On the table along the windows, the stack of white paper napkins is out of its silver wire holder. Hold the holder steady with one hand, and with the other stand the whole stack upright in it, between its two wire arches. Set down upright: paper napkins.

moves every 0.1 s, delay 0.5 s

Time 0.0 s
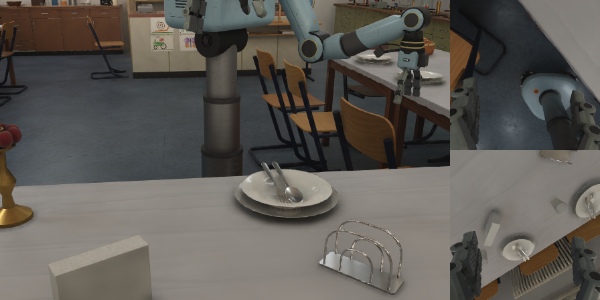C520 R499520451511594468588476459104e419452497 L631587587501600501438501421104e571555634

hold
R499499499
R499499493498501499500
R497498483496502498500
R494497473495503497500
R489496462493505496500
R484498453491507495500
R478502447489509495500
R472508443489511496500
R466515443490513498500e499554497 Le500500499
R461524445491515500500e503559498
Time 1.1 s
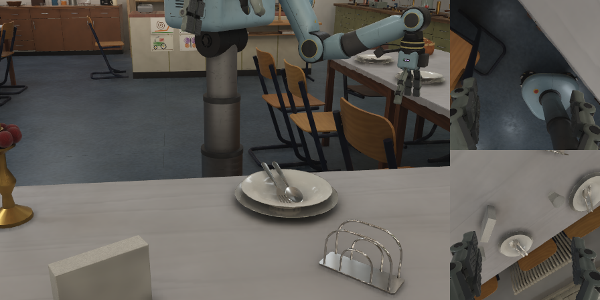C520 R497519443513592462586471458104e417459496 L631587587501600501438501421104e571555634

R459536452493516501500e510562500
R459548460495516504500
R463559471498516506500
R469566483501515508500
R478571494504513509500
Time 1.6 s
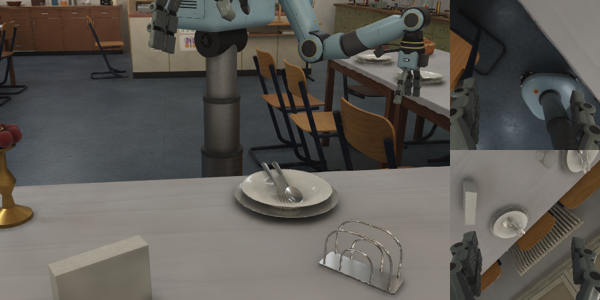C520 R483523415510583446575458449104e415486495 L631587587501600501438501421104e571555634

R486571504506511510500
R493568512508509512500
R497562519509508513500
R501555522510506513500
R503545523510504512500
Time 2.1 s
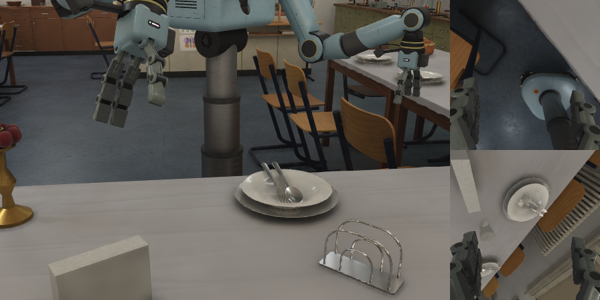C520 R464552399488582444563463432104e427516496 L631587587501600501438501421104e571555634

R505534521508502510500
R506524517506501508500
R504514511504500505500
R502506505
hold
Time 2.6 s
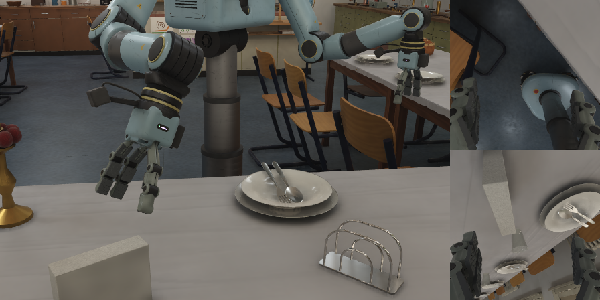C520 R462585406464585461558488419104e448533500 L631587587501600501438501421104e571555634

hold
hold
hold
hold
R497510500500500500465
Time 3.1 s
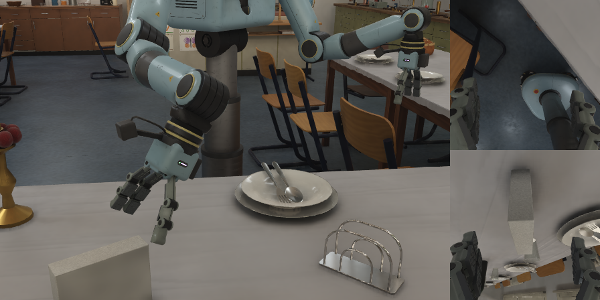C520 R464594412456584468558500418104e454537501 L631587587501600501438501422104e571555634

R493522499
R491533497
R491535495
R493530496
R494521496
R497511498
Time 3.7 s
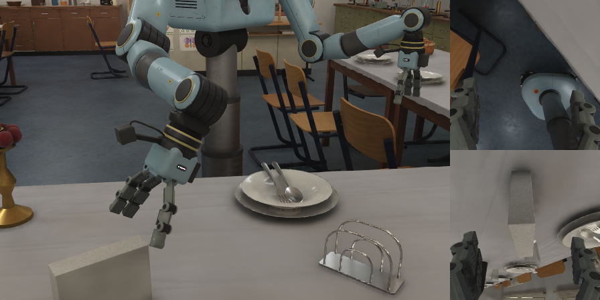C520 R462599412455584469558500418096e455537502 L631587587501600501438501421104e571555634

hold
hold
R500499500500500500463
hold
hold
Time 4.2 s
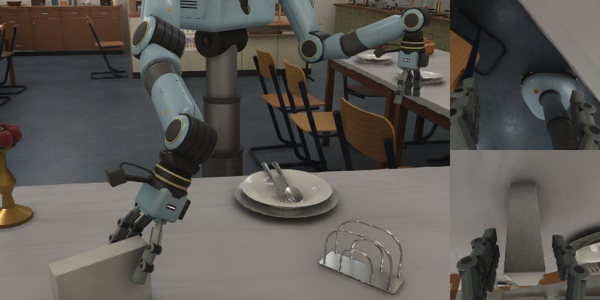C520 R459612410455584469558500418069e464534499 L631587587501600501438501421104e571555634

hold
hold
hold
hold
hold
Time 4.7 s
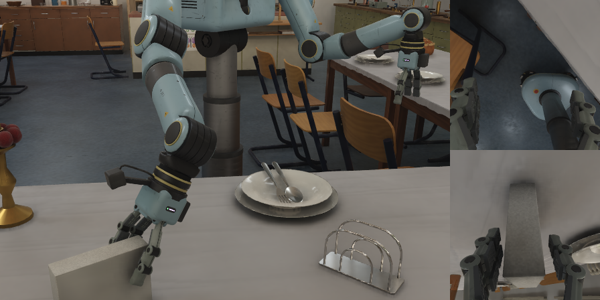C520 R459612410456584469558500418048e464534499 L631587587501600501438501421104e571555634

R510492501500502500500 L497498496496505500500
R521484503500504500500 L494497490493510499500
R533477506500506500500 L492496487490513499500
R539474511500509500500 L490496485489515499500
R543473516500512500500 L490495484488516499500
R545474520500515500500 L490495484488516499500
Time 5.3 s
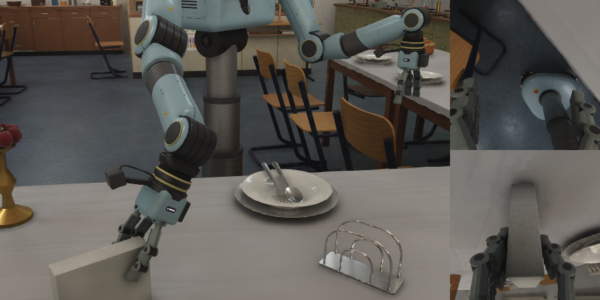C520 R459612410455584469558500418034e465534499 L631587587501600500438501422104e571555634

R544477525500517500500 L490495484488516499500
R542480529500519500500 L490495484488516499500
R538485531500520501500 L490495484488515499500
R535488531500520501500 L489495484488515499500
R532491532500520500500 L489495484487516499500
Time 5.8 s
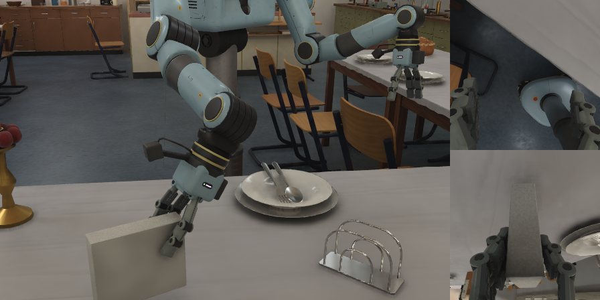C520 R478600415451584476544500410034e475533500 L626585579500598482420489442104e568557636

R530493531500520500500 L489495485488516499500
R527495531500520500500 L490494485488516499500
R526496530500520500500 L490494484488516499500
R524498530501520500500 L490494485488515499500
R524498529501520500500 L489495485488515499500
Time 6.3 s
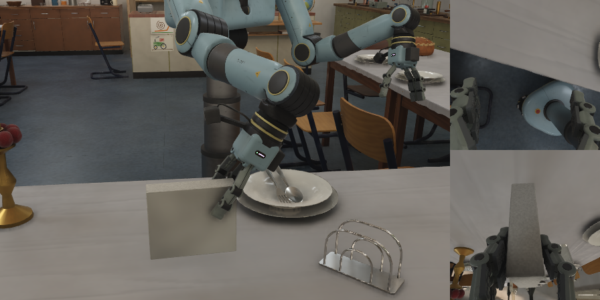C520 R498592430446584493512500401034e489530502 L621583571494592462406482470104e566559639

R523499528500520500500 L489495485488516499500
R522499527500520500500 L489494485488516499500
R521500526500520500500 L489494485488516499500
R521500524500520500500 L489494485488515499500
R522500523501519500500 L489494485488515499500
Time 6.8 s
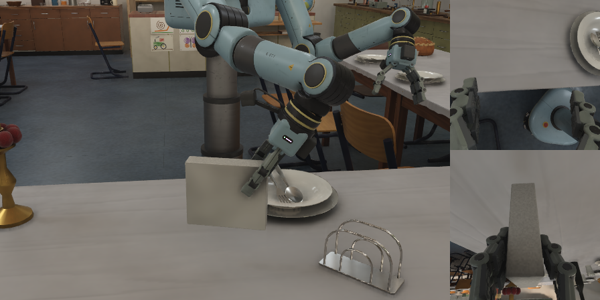C520 R512590446447584513476500403034e499526503 L616580562483583447402481502104e566559639

R522500523501519500500 L489494486488516499500
R522500521500520500500 L489494486488516499500
R522501520500520500500 L489495486488515499500
R522500519500520499500 L490495487489513499500
R523499518500519499500 L492496490492511499500
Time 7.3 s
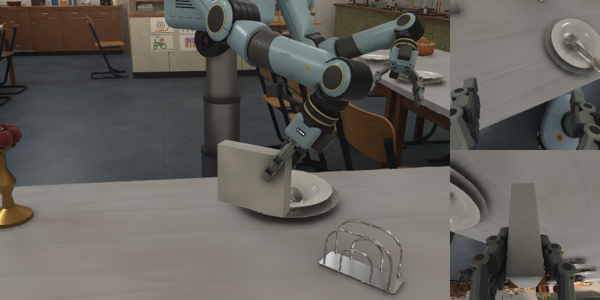C520 R523590459455584530443499418034e504522504 L610577554467571438407487534104e568557637

R523499517500519500500 L496497495496506499500
R525499517500520500500 L499498499498502500500
R525499517500520500500
R525499517501519500500
R526499517501519499500 L499500501
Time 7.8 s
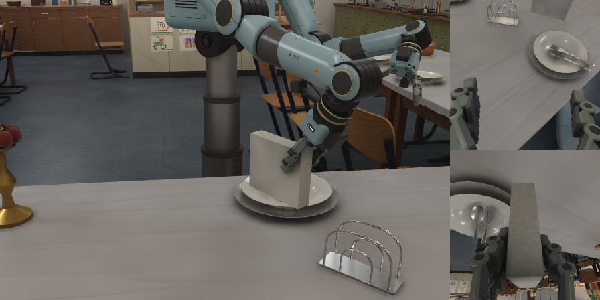C520 R535590470469584544418500443034e506522505 L605575547451559435419498559104e571554632

R527499518500520499500
R527500520500520500500
R527500522500520500500
R527501524500520500500
R527501526500519500500
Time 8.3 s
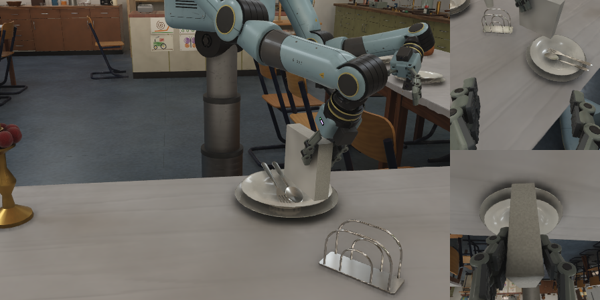C520 R549590478486584553403500474034e507525508 L604574546449557436422500562104e572554632

R527501529500519499500
R527502532500520499500
R525504535501520500500
R525505537501520500500
R524505539501519500500
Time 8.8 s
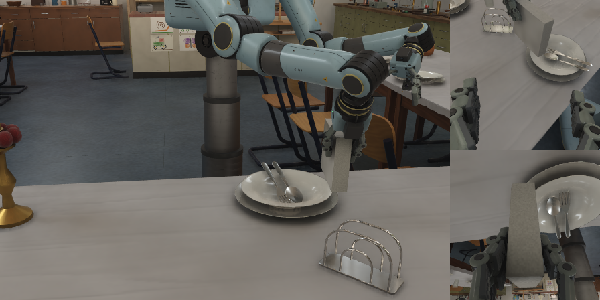C520 R563591489505584554401499510034e504536516 L604575546449557436422500562104e572554632

R521506539500518499500
R517505535500515499500
R513504528501512500500
R508502516501507500500
hold
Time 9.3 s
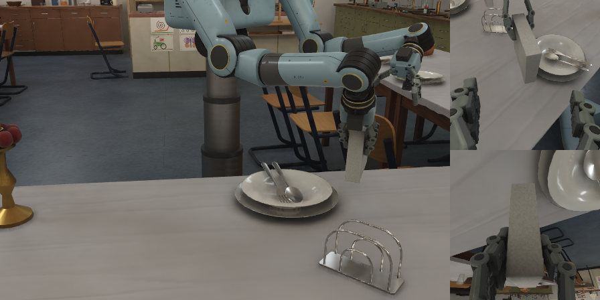C520 R577593507524584549410500544034e502549532 L604575546449557436422500562104e572554632

hold
hold
hold
L496510495500500500465
L493521489
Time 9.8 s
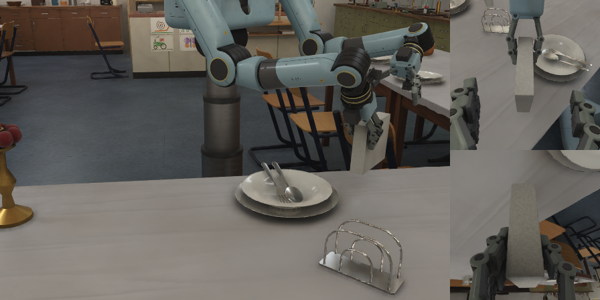C520 R584595521534584542422500562034e501554544 L604575546449557436422500562104e572554632

L489529484
L488531484501500500500
L489528487
L492520491
L496510496
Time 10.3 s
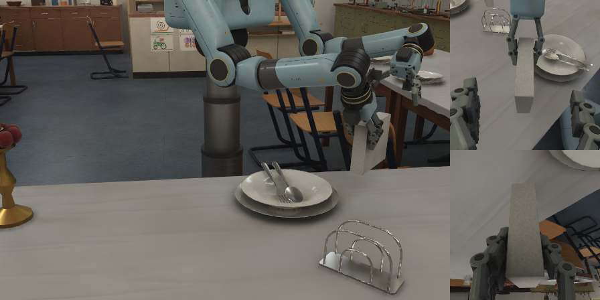C520 R584595521534584543422500562034e501554544 L603577545449557436422500562097e570554630

hold
L500499500
L500499500500500500463
hold
hold
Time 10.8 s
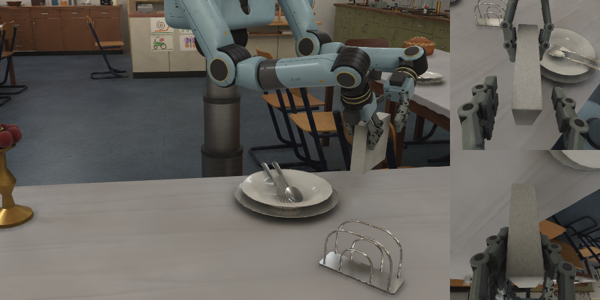C520 R584595520534584543422500562034e501554544 L598591538448557437422499563069e568553626

hold
hold
hold
hold
hold
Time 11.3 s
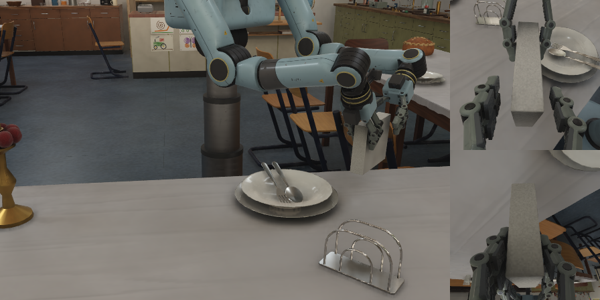C520 R584595520534584543422500562034e501554544 L598591538448557436422499563052e568553626

R499500501500500500517
hold
hold
R500499500
R496492496500499500540
R490480488500499500540
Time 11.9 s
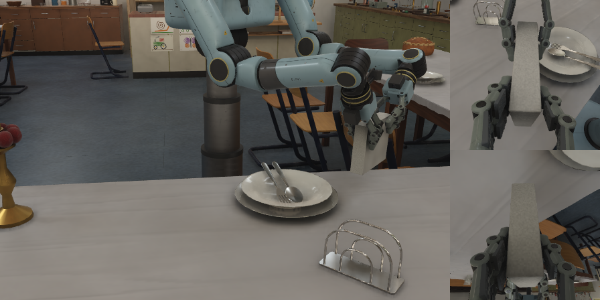C520 R584595520534584543422500562034e501554544 L598591538448558437422499563033e568553626

R485473481497497499540
R485474480491493499536
R486481480487489499500
R487488478485488499500
R486495476485487499500
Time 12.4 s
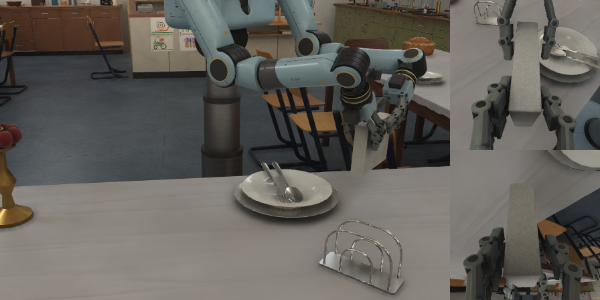C520 R583593519533584543421500562062e500554542 L598591538449558436422499563034e568553626

R487501475485487499500
R488505475485487499500
R489507475484487499500
R489508475484487498500
R488508475485487498500
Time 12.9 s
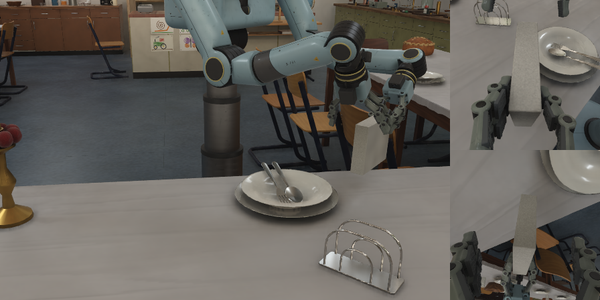C520 R576583508530590531413512548104e498554538 L598591538449558436422499563034e568553626

R488508475485488499500
R489507475484488499500
R490508475484487498500
R489508475484487498500
R489508475485488498500
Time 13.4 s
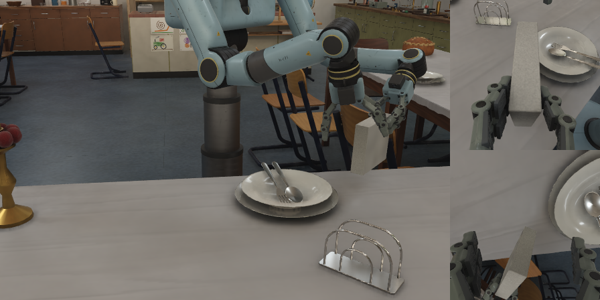C520 R570586495528595512405525521104e493555536 L598591538449558436422499563034e567553626

R489507476485488499500
R490507475484488499500
R490507476484487498500
R489507475484487498500
R489507475485487498500
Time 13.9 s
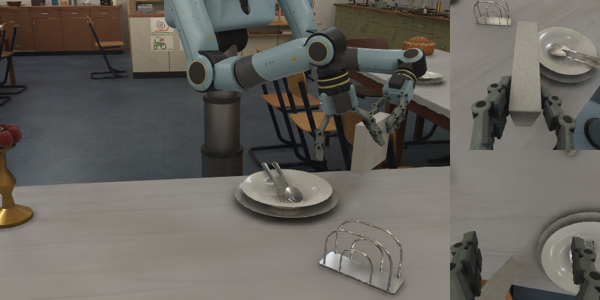C520 R564590481530595492405529491104e486557535 L598591538449558437422499563034e568553626

R489507475485488498500
R490507476484488498500
R490506476484488498500
R490507476485487498500
R490507476485487498500
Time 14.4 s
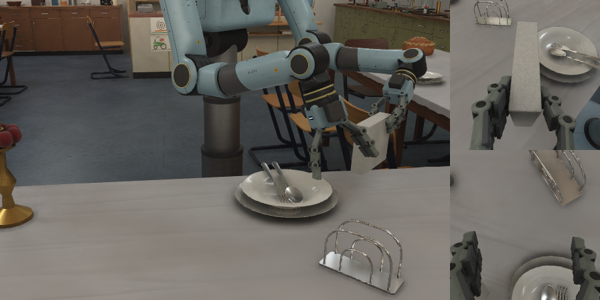C520 R559594468536589474411525461104e476559533 L598591538449558436422499563034e568553626

R490507476484487498500
R490506478485489498500
R491505481488490499500
R494503487492493499500
R497501494496497499500
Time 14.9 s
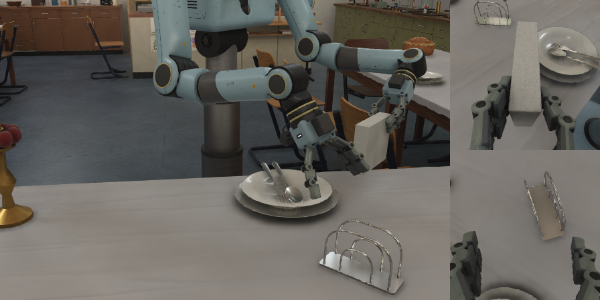C520 R554598455547579460424514437104e466559530 L598591538449558436422499563034e568553626

hold
hold
hold
R500500500
R501501499500500500479
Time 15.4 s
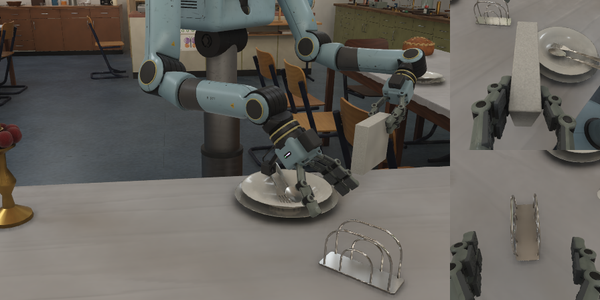C520 R549601445556568454436500423104e460558528 L598591538449558437422499563034e567553626

R507507496
R514515492
R519521488
R520523485
R517520487
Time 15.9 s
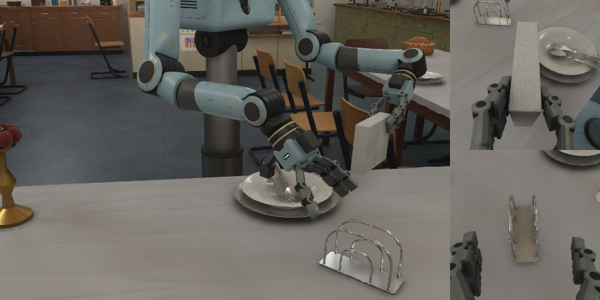C520 R550601445556568453436500423102e460558528 L598591538449558437422499563034e567553626

R512514490
R506507495
hold
hold
R499499501500500500460
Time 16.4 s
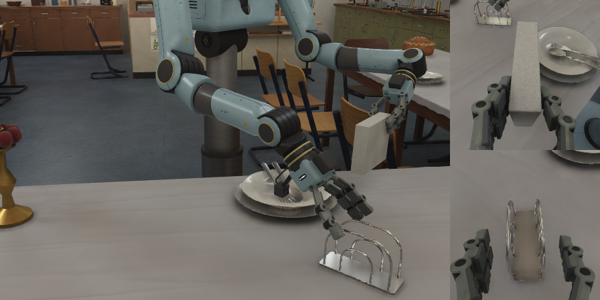C520 R558611439557568454436500423083e474555524 L598591538449558437422499562034e567553626

R499499500500500500460
R500500500500500500460
R500500500500500500465
hold
hold
hold
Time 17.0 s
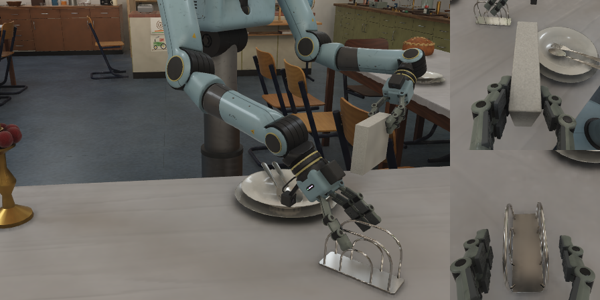C520 R560613438556568454436500423081e477554523 L598591538449558437422499563034e567553626

hold
R499499500500500500492
hold
hold
hold
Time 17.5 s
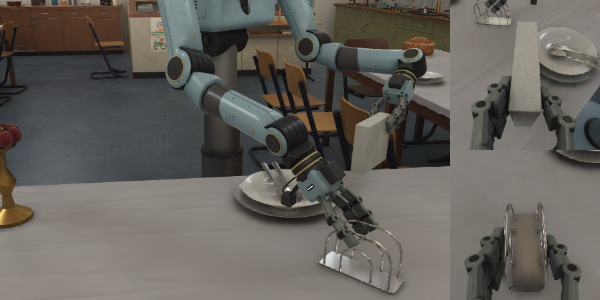C520 R560613438556568454436500423049e477553523 L598591538449558437422499563034e568553626

hold
hold
R500498500
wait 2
R500486501 L501498502
R500472501 L503495505
R500458502499499500500 L504492507
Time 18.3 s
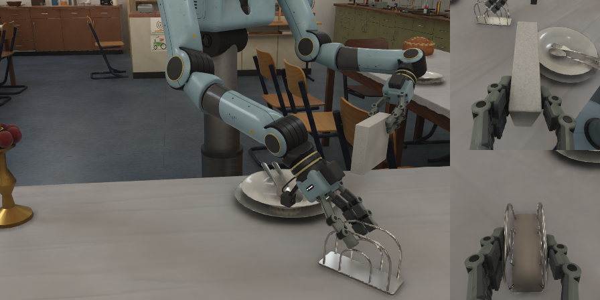C520 R560613438557568454436501423049e477553523 L598591538449558437422499563034e567553626

R502452506499497500500 L505489508
R506460518500491500500 L506488509
R511474530500485499500 L507486509
R514487537500481499500 L506485510
R515495540500479499500 L506484510499500500500
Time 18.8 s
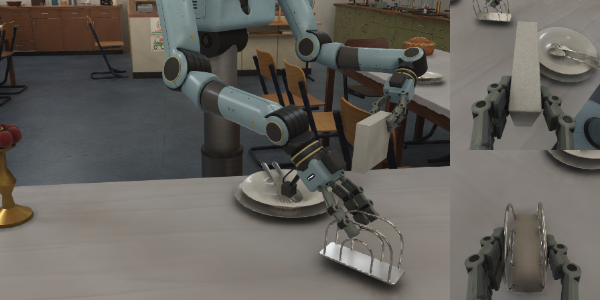C520 R560604438556568454437500423049e474554523 L599589539449558436422499562034e568553627

R515498541500479500500 L507484510
R514499541500479500500 L507483510
R514499541500479499500 L507482510
R514499541500479499500 L507483510
R514500541500479500500 L507484509
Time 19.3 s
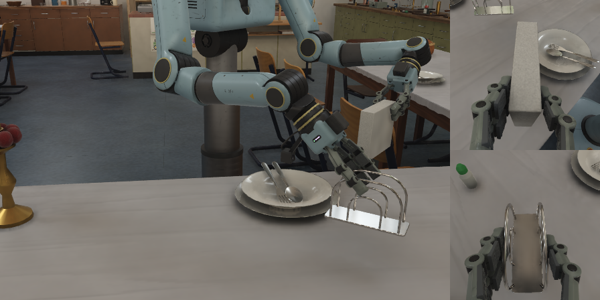C520 R565592452566568469458500409049e469556525 L602582544449558436422500562034e570554631

R514501541500479500500 L506485509
R514504542500479499500 L506487508
R513506541501479499500 L505487507
R513508541501479500500 L504489506
R513509540500479500500 L503491505
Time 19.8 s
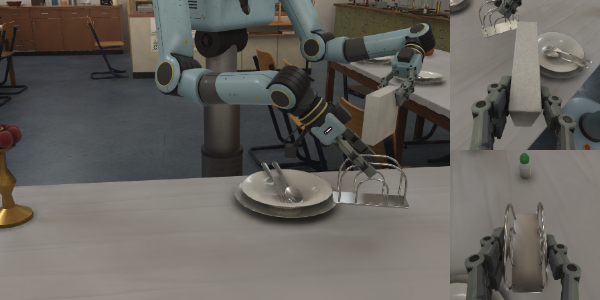C520 R572592473573569495494500400049e471558530 L606574549449557436422500562034e574554634

R512511541500480500500 L502494503
R512512540500480500500
R512511540500480500500 L499504500
R512511539500480500500 L499509500
R512509539500480500500 L499511500
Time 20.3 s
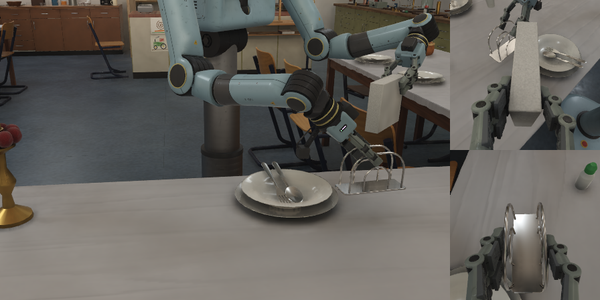C520 R579596494569568522531500405049e479559534 L609568552449557436422500562034e576553636

R511509539501480500500 L500510501
R510513535500482500500 L500514501
R508519529500485500500 L500519501
R505522518500491500500 L499522500
R502520508 L499520500
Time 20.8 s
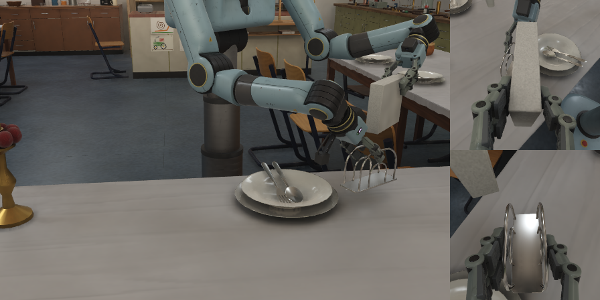C520 R586602515557569546563500422049e491557540 L609571552449557436422500562034e576553636

R499512501500499500500 L499512500
L500504500
hold
L500499501
hold
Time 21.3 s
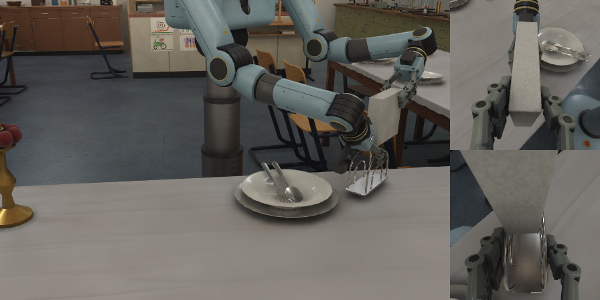C520 R590612528545568557578500438049e501553541 L609580552448557436422499562034e575554637

hold
hold
L499499501
hold
hold
hold
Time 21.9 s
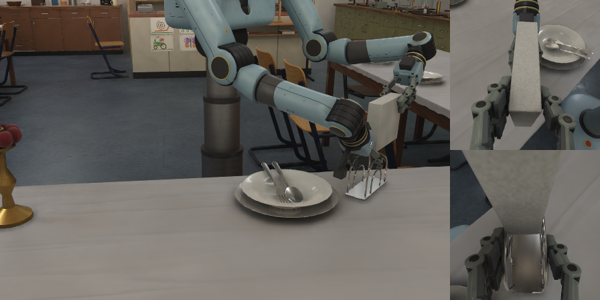C520 R590613528545568557579500438049e502553541 L609581552449557436422500562034e575554637

L497501495
L494505490499500499500
L492512488
L491519489
R500499501 L490525488
L489528487500500500500
L488529487
L489529488
L490526489
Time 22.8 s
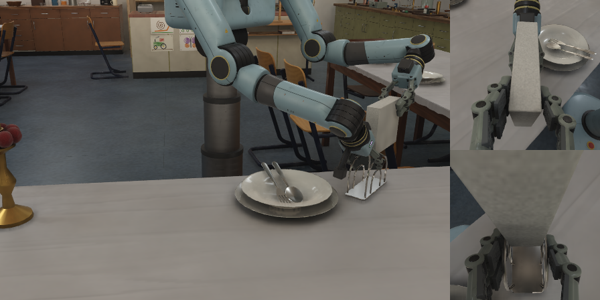C520 R589613528545568557579500438049e502553541 L607585548449557436422501562034e573554634

L492522491
L494516493
L496511495
L498505498
hold
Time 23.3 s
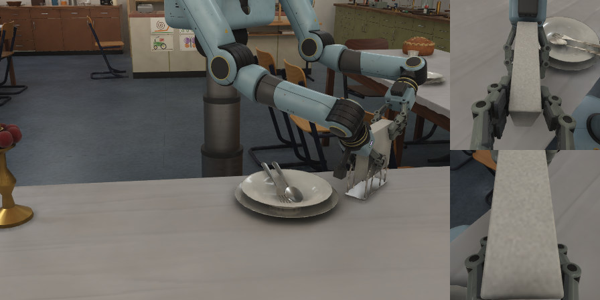C520 R590613528545568557579500438049e502553541 L601600542449557436422500563034e570553628

hold
L499499501500500500518
hold
hold
hold
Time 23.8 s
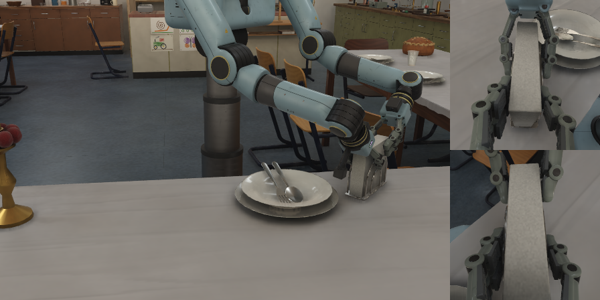C520 R590613528545568557579500438049e502553541 L599607539449557436422501563034e571552626

hold
hold
L503496504500500500540
L509490511500500500540
L516484520500500500540
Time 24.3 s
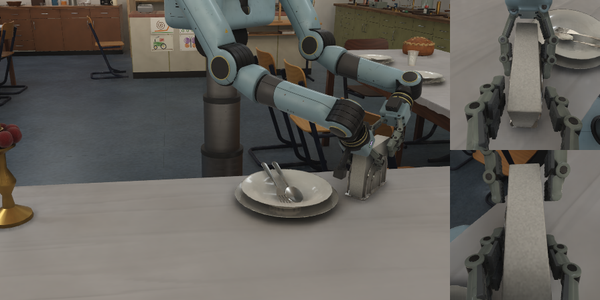C520 R590613528545568557579500438049e502553541 L599607539449557436422501563052e570552626

L521480527500500500540
R499493499500501499500 L525478531500500500530
R499482497500502499500 L526479533
R497476490500505500500 L524482531
R494476479500510500500 L520486526
R490482471501515500500 L513490517
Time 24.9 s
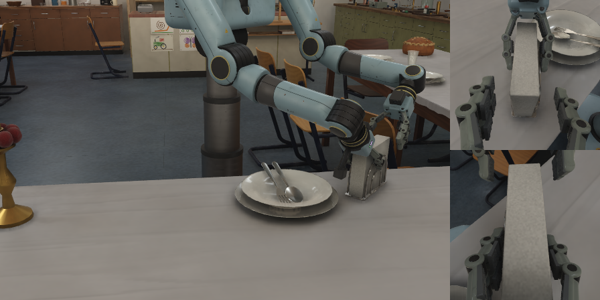C520 R590613528545568557579500438049e502553541 L605601546449558436422501562088e572553632

R489486466501518499500 L505495508
R488489464500518499500
R488489463500518500500
R489488463500519500500
R488487464500519500500
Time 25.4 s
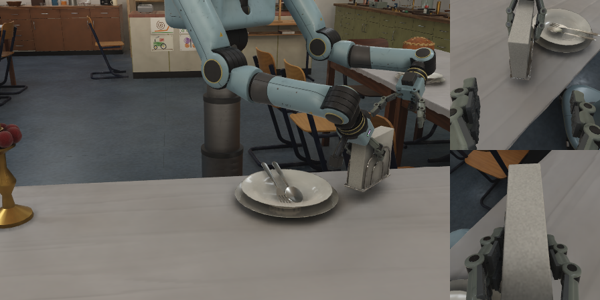C520 R587604520553569550569500428049e495556541 L616593560449558436422501562104e579553642

R488487464500519500500
R488487464500519500500
R488488463500519499500
R488489463499518499500
R487492464499518500500
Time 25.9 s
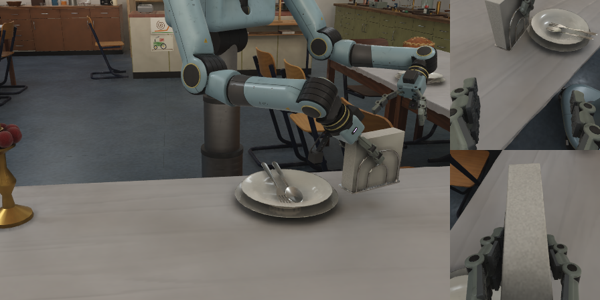C520 R581598501567568530541500409049e483559536 L616593561449557436422500563104e579553642

R487494464500519500500
R487496463500519500500
R487497463500519500500
R487498463499519500500
R487499464499519500500
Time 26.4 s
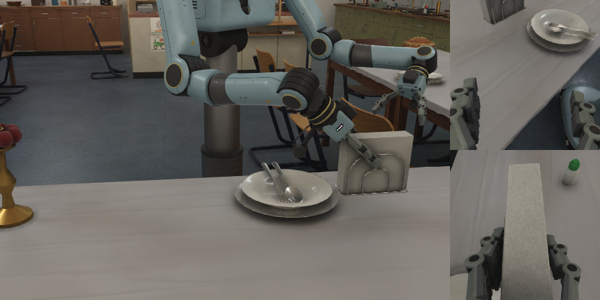C520 R575593481573568506508500400049e474558531 L616593561449557436422500563104e580553642

R487499464500519500500
R487499463500519500500
R487499463500519500500
R486500464499519500500
R487508467499517500500
